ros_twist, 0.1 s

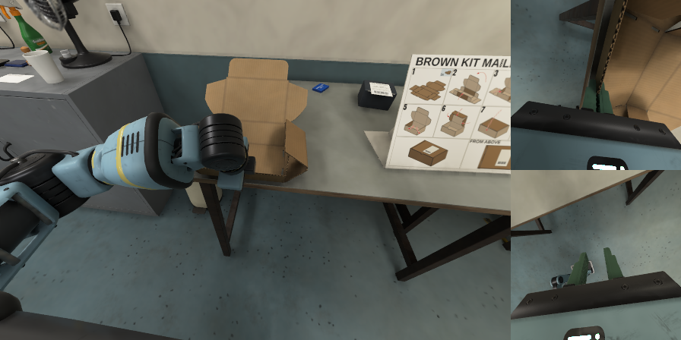R 399 -427 972, 23 3 -97, -9 -99 -5, 30. L 547 94 841, 47 0 -88, 88 0 47, 3. Base. Head 8 47. Camera 221 11 1214, 68 9 -73, 13 -99 0

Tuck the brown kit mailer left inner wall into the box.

right_twist: {linear: {x: 0.058, y: -0.016, z: -0.031}, angular: {x: 0.47, y: -0.01, z: -0.49}}
right_gripper: {position: 0.030}
left_twist: {linear: {x: 0.000, y: 0.000, z: 0.000}, angular: {x: 0.00, y: 0.00, z: 0.00}}
left_gripper: {position: 0.000}
cmd_vel: {linear: {x: 0.000, y: 0.000}, angular: {z: 0.00}}
head: {pan: 0.00, tilt: 0.00}
